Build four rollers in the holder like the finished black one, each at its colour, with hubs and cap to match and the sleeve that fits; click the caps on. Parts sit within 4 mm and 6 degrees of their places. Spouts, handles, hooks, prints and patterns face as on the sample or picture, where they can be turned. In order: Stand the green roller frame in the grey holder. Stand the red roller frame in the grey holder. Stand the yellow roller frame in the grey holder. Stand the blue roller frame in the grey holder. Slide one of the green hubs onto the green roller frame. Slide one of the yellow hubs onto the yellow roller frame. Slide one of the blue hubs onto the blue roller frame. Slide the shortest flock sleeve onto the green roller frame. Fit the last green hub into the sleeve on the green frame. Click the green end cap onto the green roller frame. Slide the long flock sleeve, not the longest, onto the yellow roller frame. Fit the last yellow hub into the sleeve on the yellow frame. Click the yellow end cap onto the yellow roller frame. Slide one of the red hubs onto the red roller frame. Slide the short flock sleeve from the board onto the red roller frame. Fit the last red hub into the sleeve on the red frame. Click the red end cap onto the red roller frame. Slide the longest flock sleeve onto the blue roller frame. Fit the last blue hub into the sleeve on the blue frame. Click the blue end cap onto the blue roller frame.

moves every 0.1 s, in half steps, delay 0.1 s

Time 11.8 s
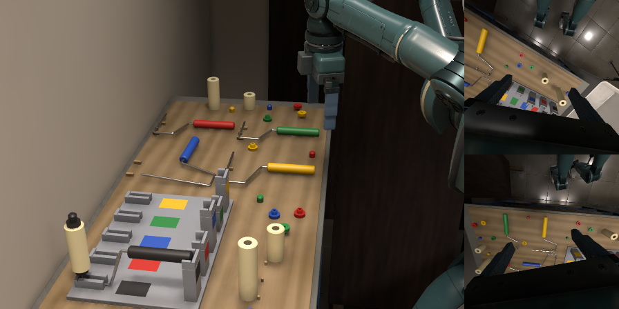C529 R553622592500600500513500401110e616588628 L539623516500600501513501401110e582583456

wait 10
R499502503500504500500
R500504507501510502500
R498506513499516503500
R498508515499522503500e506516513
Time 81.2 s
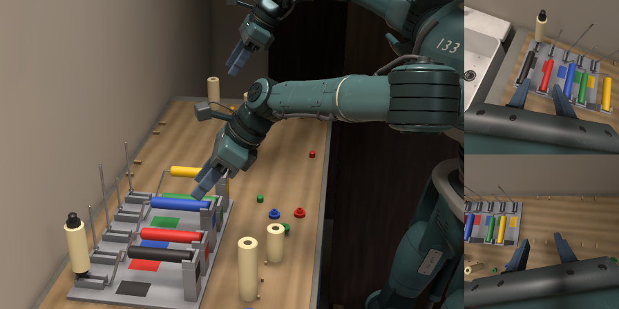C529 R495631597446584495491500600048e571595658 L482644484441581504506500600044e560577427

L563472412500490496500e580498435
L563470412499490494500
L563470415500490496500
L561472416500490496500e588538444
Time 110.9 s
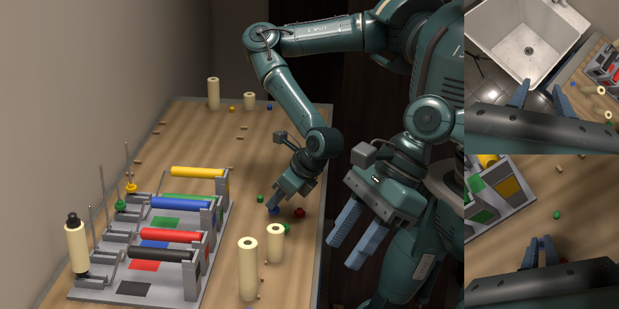C529 R516689543453584528551500586012e514613589 L534632418449584481466500594044e630584397

R445458487500484500500
R421454482501476502500
R409448478498472501500
R408446476498472501500e505450527
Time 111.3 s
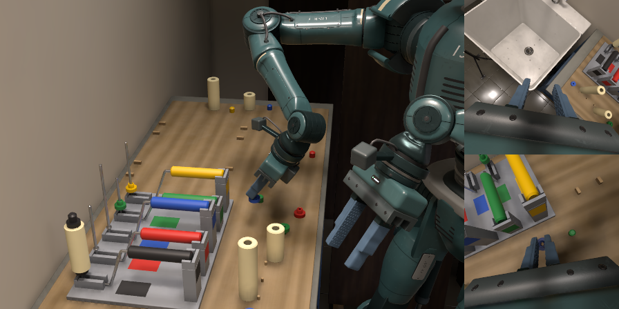C529 R503680539449584521538500592012e514606594 L534632419449584481466500594044e630584397

R407446477500472500500
R405448476500470500500
R408448476500470500500
R408446476501470502500
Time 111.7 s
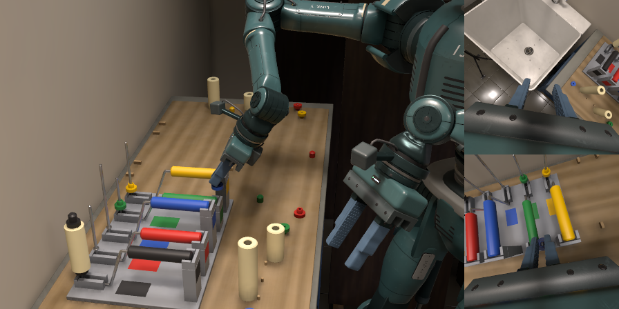C529 R483668535447584509518500598012e516597599 L534632418449584481466500594044e630584397

R408446476501470502500e504474502
R407446475498472501500
R410448475498472501500
R408448476500470500500
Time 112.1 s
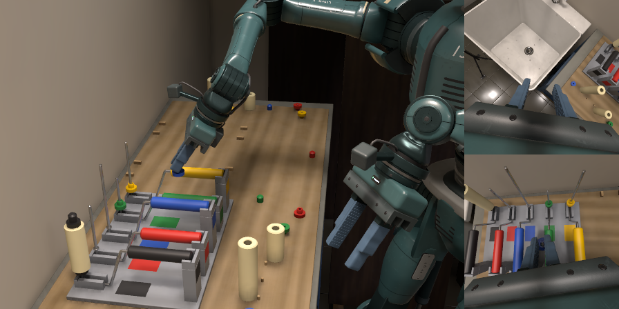C529 R463656529445584498497501600012e516592599 L534632418449584481466500594044e630584397

R408448476500470500500
R411448477501472502500
R422456480501474502500
R433466482500478500500
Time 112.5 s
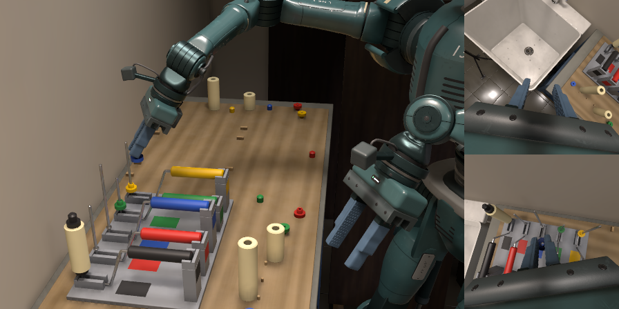C529 R443645525447584486476500597012e515591594 L534632418449584481466500594044e630584397

R449488486500486500500
R465504489
R482508494501498502500
hold
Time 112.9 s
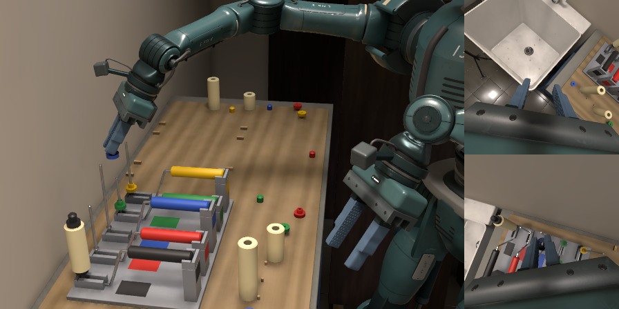C529 R433642522449584482467501595012e514593586 L534632418449584481466500594044e630584397

R500500500
hold
hold
R496502498
R492502498
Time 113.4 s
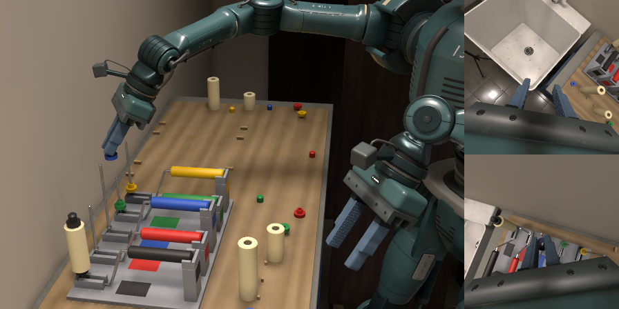C529 R433643522448584482467500594012e514593585 L534632418449584481466500594044e630584397

R491502496
R490502495
R490502495
R491502496
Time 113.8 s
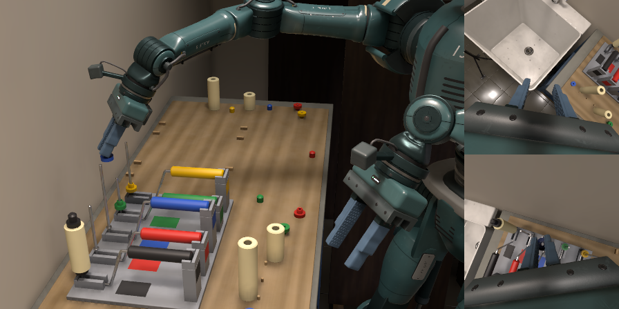C529 R431643521448584482467500594012e514594583 L534632418449584481466500594044e630584397

R491502496
R491502496
R491502496
R492504495
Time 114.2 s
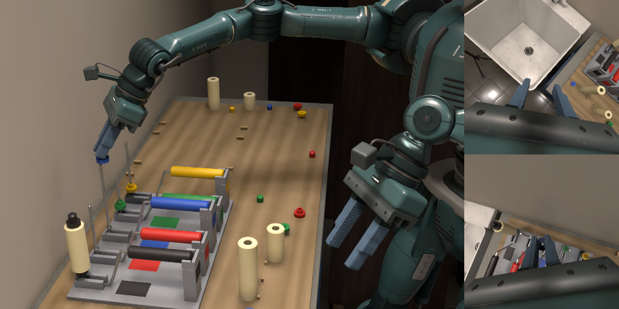C529 R429643520448584482467500594012e513595580 L534632419449584481466500594044e630584397

R493506497
R495510499
R498510501
R500512500
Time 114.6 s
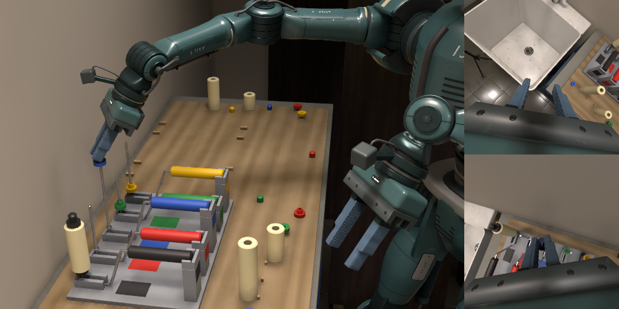C529 R427645520448584482467500594012e513596578 L534632418449584481466500594044e630584397

R500512500
R500510500
hold
R500502500
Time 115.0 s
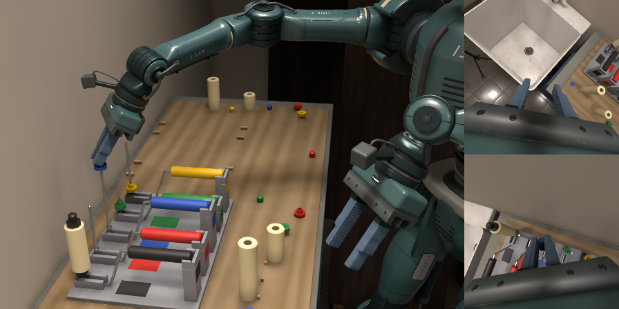C529 R427647520448584482467500594012e513597578 L534632418449584481466500594044e630584397

hold
hold
R500518500
R502542499
R502570499
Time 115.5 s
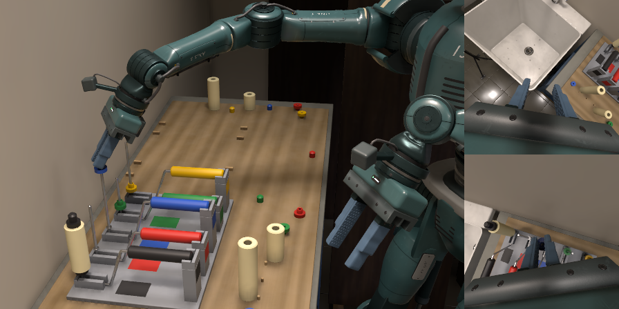C529 R428650520448584482467500594012e513598578 L534632418449584481466500594044e630584397

R500586500
R500596500499500498500
R500596500
R500584500
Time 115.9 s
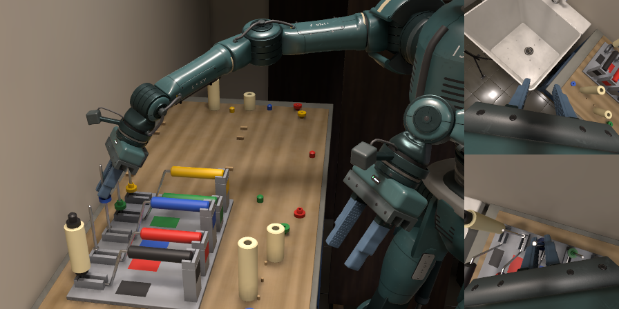C529 R427669520449584482467501594012e513607576 L534632419449584481466500594044e630584397

R502566499
R503546501
R500532500500500500515
R500518500
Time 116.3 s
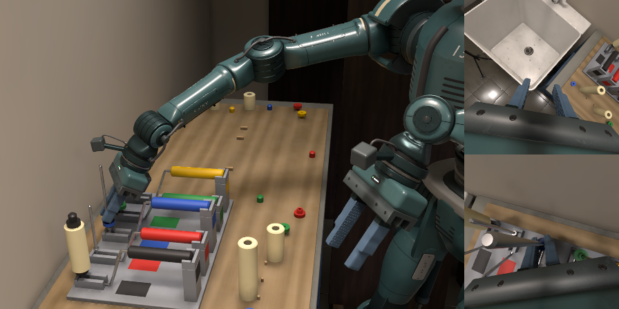C529 R428682520449584482467501594012e515615572 L534632419449584481466500594044e630584397

hold
hold
R500496500500500500530
R500480500
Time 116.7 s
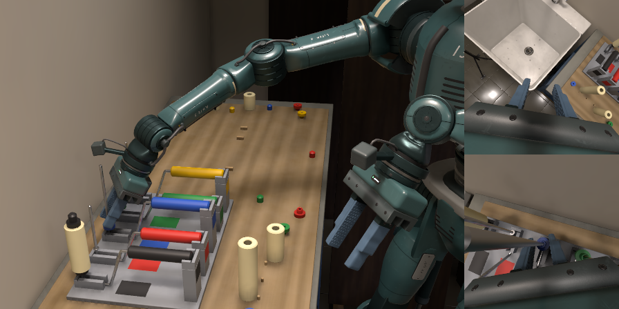C529 R428683520449584482467501594032e515617571 L534632419449584481466500594044e630584397

R498458501
R499434503
R503422505500502500500e491448527
R513432520500504500500e492448545
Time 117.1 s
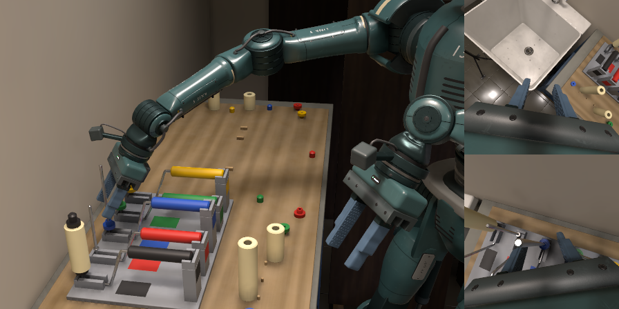C529 R428673520449584482467501594057e514612574 L534632419449584481466500594044e630584397

R525452541500504500500e495454569
R540476565500506500500
R553494583500508500500
R559500588500508500500
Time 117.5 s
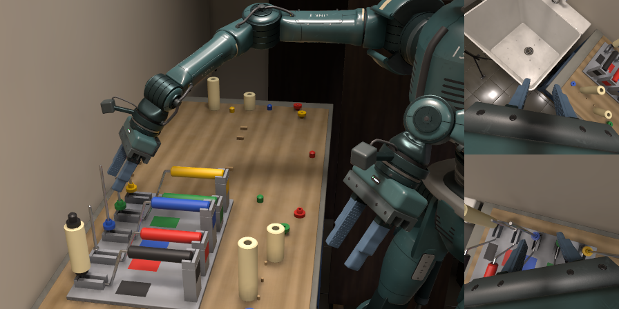C529 R434664530448584484471500596057e514602588 L534632419449584481466500594044e630585397

R561502592500508500500
R561504592499508498500
R561506592499508498500
R558504591500508500500
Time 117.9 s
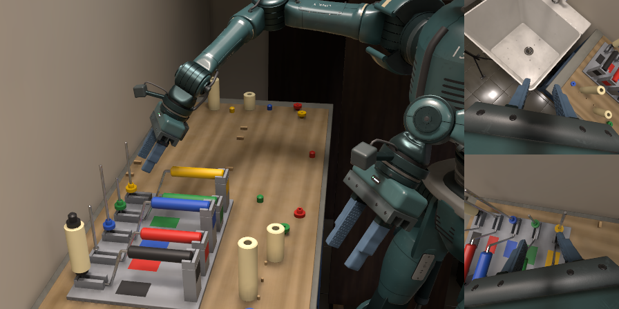C529 R448665550447584487477501597057e520598611 L534632418449584481466500594044e630585397

R558504591502508499500
R559504593502508499500e558502579
R559504593500508500500e566504577
R557504594500508500500
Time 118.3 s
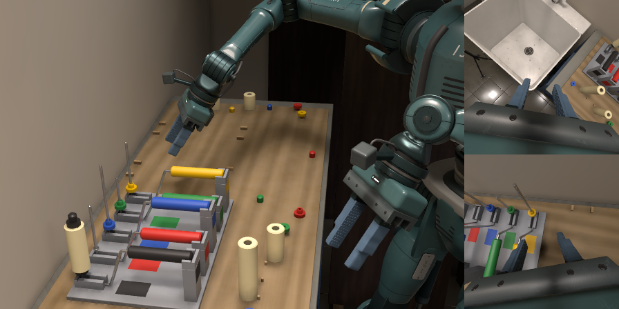C529 R461665570446583490483501599057e532599630 L534631418449584481466500594044e630584397

R556506595502508499500
R553504594502508499500
R552504597499508498500
R551504598499508498500e600522552
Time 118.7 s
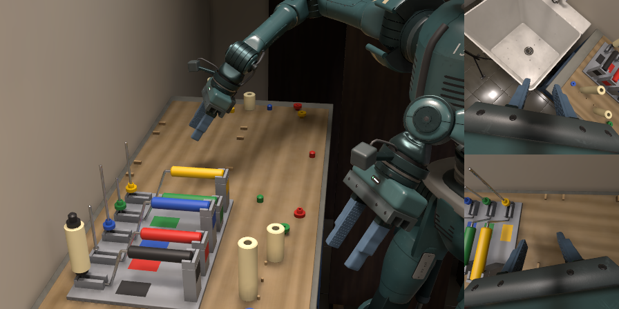C529 R473666590445584494489501599057e549601646 L534632418449584481466500594044e630584397

R546504598500508500500e601524542
R544502599502510499500e600524533
R541502602502510499500
R539504603500508500500
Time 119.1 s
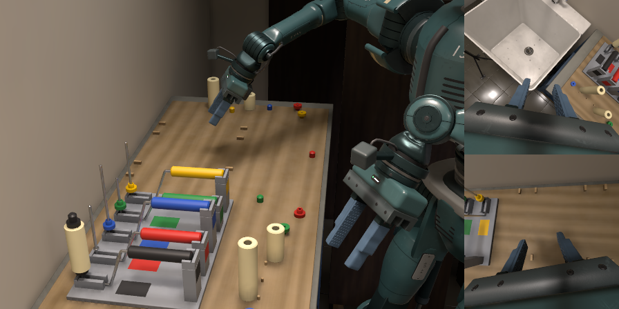C529 R484667611446584497496501600057e571606655 L534631418449584481466500594044e630584397

R539506605500508500500
R536504605500510500500
R533504604502510499500e568508500
R530504603500508500500e559510497
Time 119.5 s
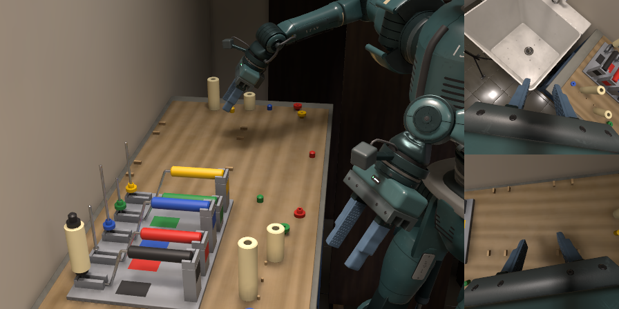C529 R492668634445584500502501600057e590609658 L534632419449584481466500594044e630584397

R530504606500508500500e553508495
R531502608500510500500e544504494
R530504606500510500500e535500495
R530504606502510499500e527504495
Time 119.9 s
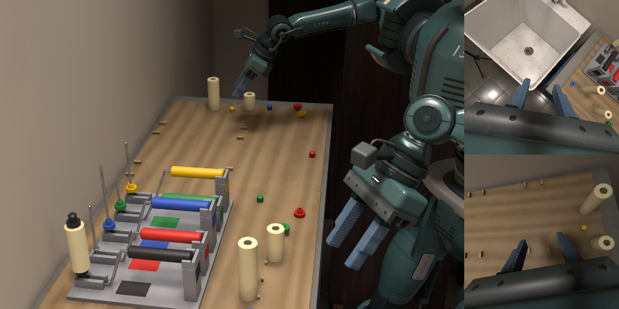C529 R499669656445584503509502600057e602610657 L534632419449584481466500594044e630584397

R530504606502508499500e518508496
R529504604500508500500e514508496
R528506600500508500500e510510496
R524514581502508499500
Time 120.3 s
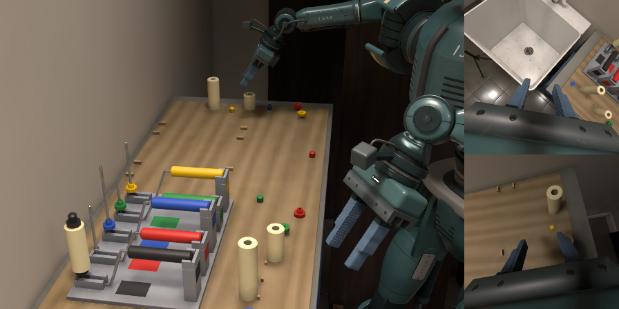C529 R506670679446584507515502599057e606611656 L534632419449584481466500594044e630584397

R517524558
R508532533501502502500
R502536515501502502500
R500524504
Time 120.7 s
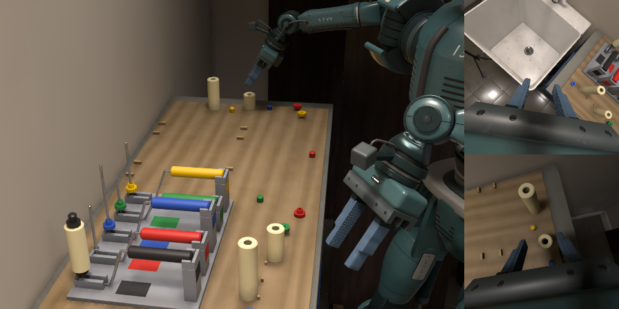C529 R509676690446584509518502598057e606614656 L534632419449584481466500594044e630584397

R500508500
hold
hold
R497516502
R495532503e488512500
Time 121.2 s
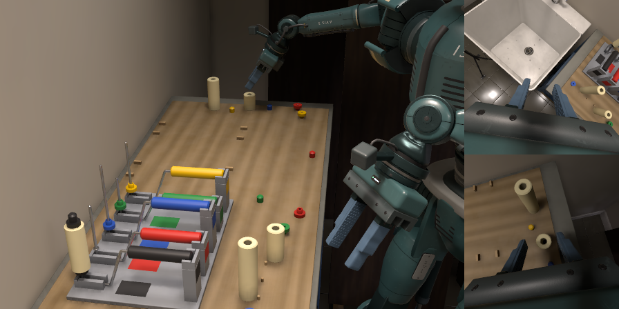C529 R509678690446584509518501598057e605614656 L534632418449584481466500594044e630584397

R492538502e484518500
R494538501e484516500
R496534500e484514500
R498526501
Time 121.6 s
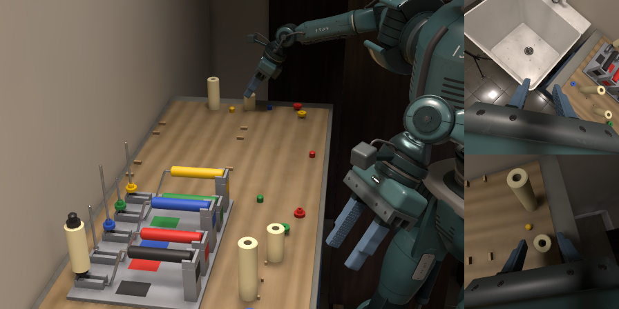C529 R508686691446584509518501598057e602617656 L534632419449584481466500594044e630584397

R501514502
hold
hold
R500500500499500498471
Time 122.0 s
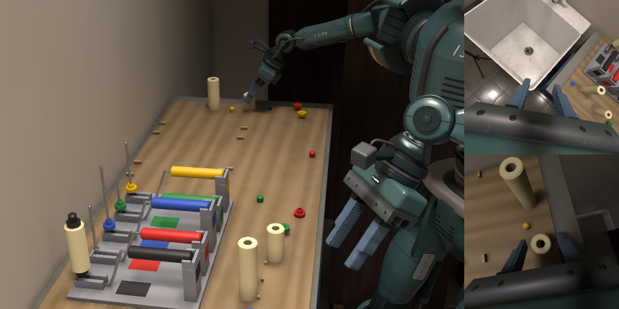C529 R507689691446584509518501598057e601618655 L534632419449584481466500594044e630584397

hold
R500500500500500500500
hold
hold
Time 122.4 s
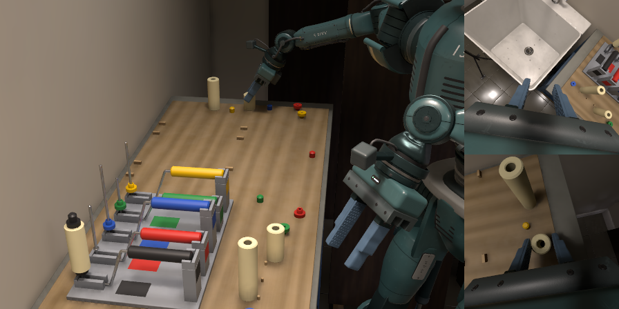C529 R507689691446584509518501598036e601618655 L534632419449584481466500594044e630584397

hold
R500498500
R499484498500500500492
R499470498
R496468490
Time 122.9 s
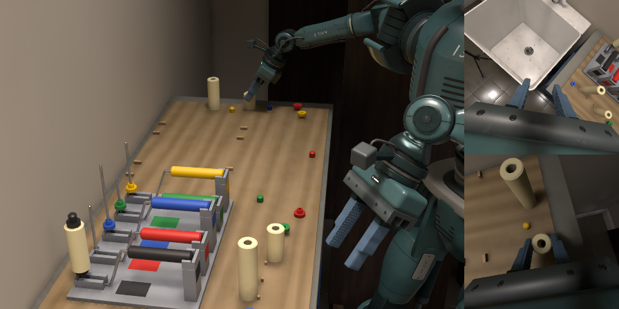C529 R507688691446584509519501598035e601618656 L534632419449584481466500594044e630584397

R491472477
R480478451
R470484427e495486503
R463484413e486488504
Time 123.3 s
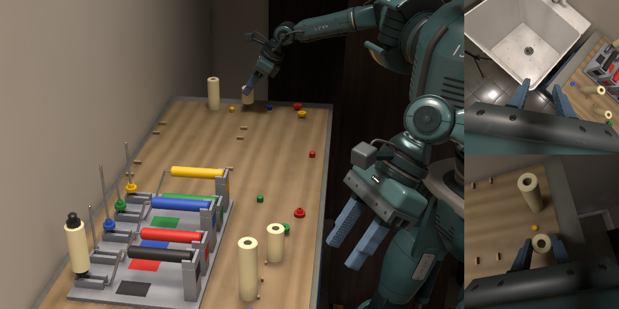C529 R505682685446584509519501598035e602614656 L534632419449584481466500594044e630584397

R460484407e483492503
R459484403
R459482403
R460482405
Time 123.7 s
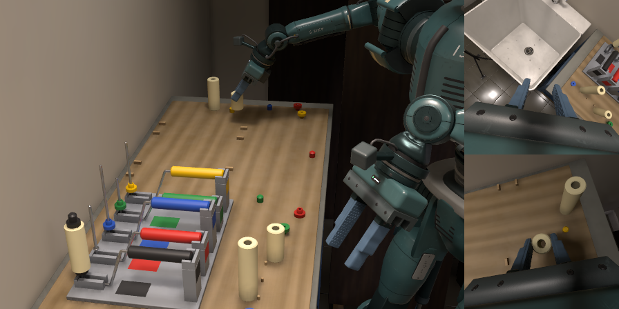C529 R497678666446584509519501598035e598612657 L534632419449584481466500594044e630584397

R459482403
R459484403e446498500
R460484405e440498497
R460482405e433494494
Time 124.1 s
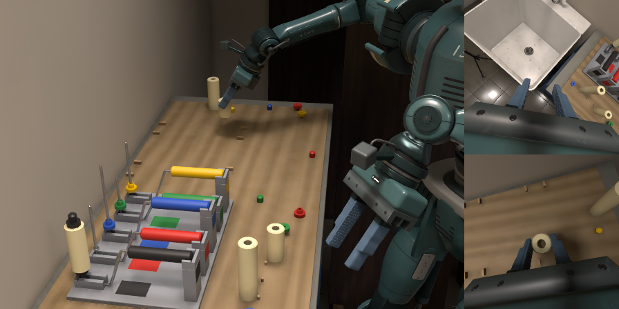C529 R488674645447584509518501598035e588610657 L534632419449584481466500594044e630584397

R459482403
R461482402
R462482404
R460484405
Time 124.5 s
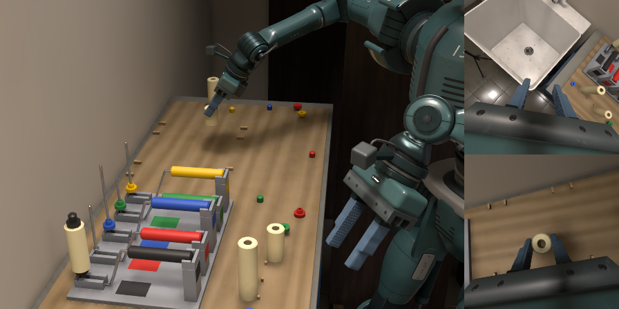C529 R479670624447584510519501598035e572607655 L534632419449584481466500594044e630584397

R460484405
R460482405
R461482402
R460484405
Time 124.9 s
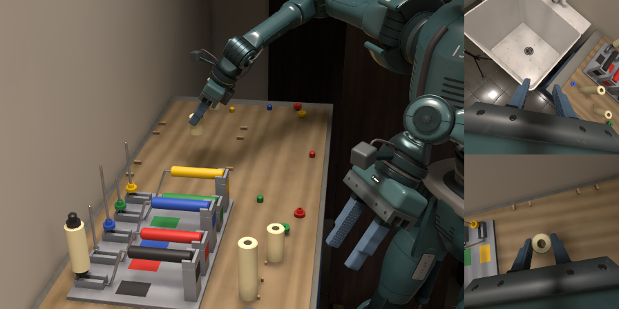C529 R470666604447584510519501598035e553602648 L534632419449584481466500594044e630584397

R460482405e420474434
R460482405e428470432
R460482405
R460484405
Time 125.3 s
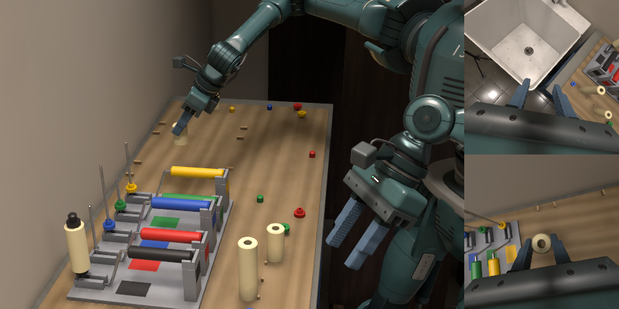C529 R461662583447584510519500598035e535596634 L534632419449584481466500594044e630584397

R462484404
R461482402
R460482405
R461482406e461488406
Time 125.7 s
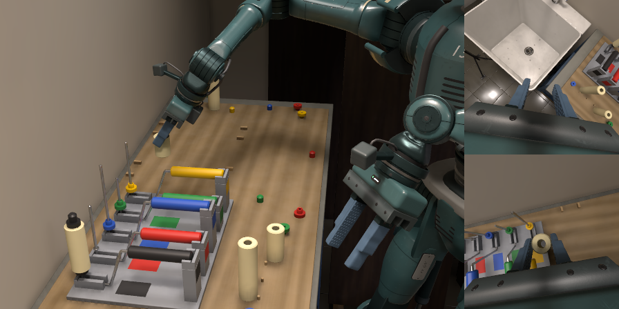C529 R453659562447584510519500598035e523593616 L534632419449584481466500594044e630584397

R461482406
R464486419
R470492436
R475502464
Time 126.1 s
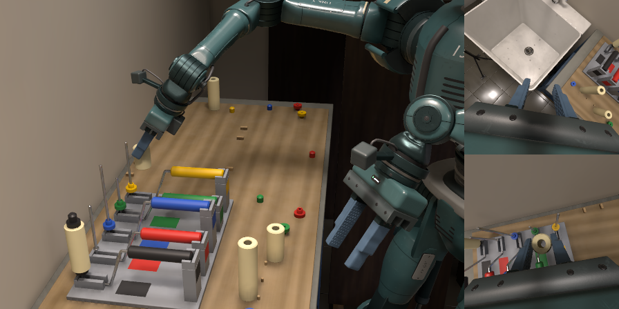C529 R444655543447584510519500598035e516592597 L534632418449584481466500594044e630584397

R479510485
R486512497
hold
hold
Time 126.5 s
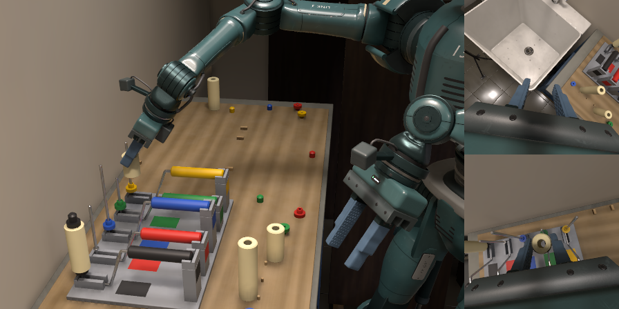C529 R440656538447584510519500598035e514594590 L534632419449584481466500594044e630584397

hold
R482500504
R464502506
R459506506
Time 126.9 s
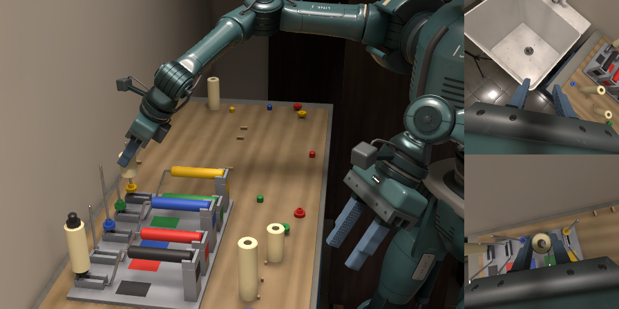C529 R437656538446584510519500598035e514595589 L534632419449584481466500594044e630584397

R462510507
R477524505
R492544502
R498562501
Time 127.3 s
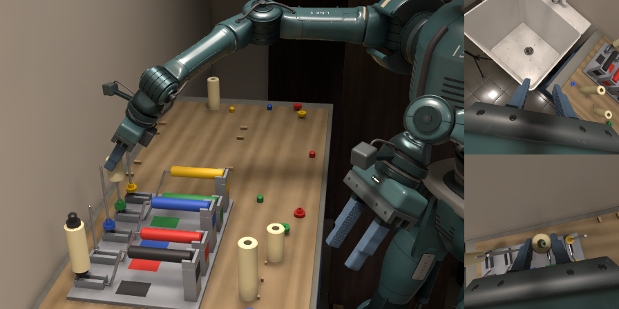C529 R431660539447584510519500598035e513598584 L534632418449584481466500594044e630584397

R500568500
R500556500
R500538500
R502528499
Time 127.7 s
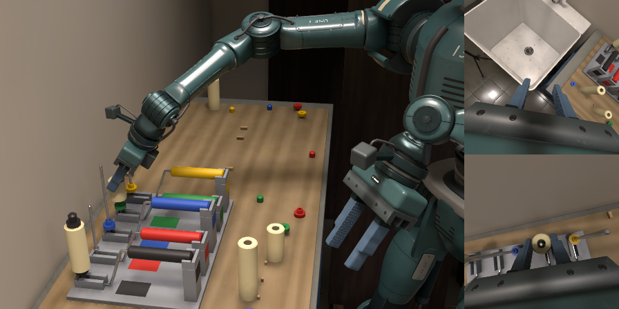C529 R430673540446584510519500598035e513605582 L534632418449584481466500594044e630584397

R502528499
R501538502
R498532501
R501530502
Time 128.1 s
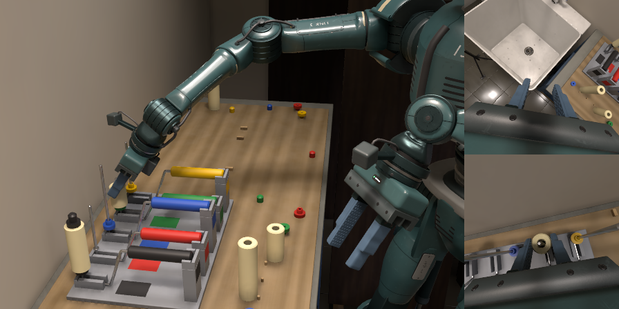C529 R431676539445583510519501598035e513608581 L534631419449584481466500594044e630584397

hold
R499530503
hold
hold
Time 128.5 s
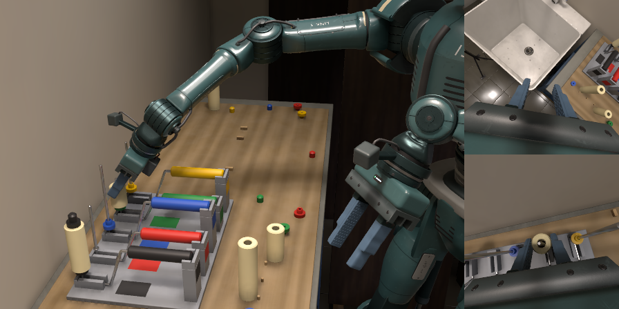C529 R430676539445583510519501598035e513608581 L535632419449584481466500594044e630584397

R501522502
R501514502
R501508502
R501500502501500497515
hold
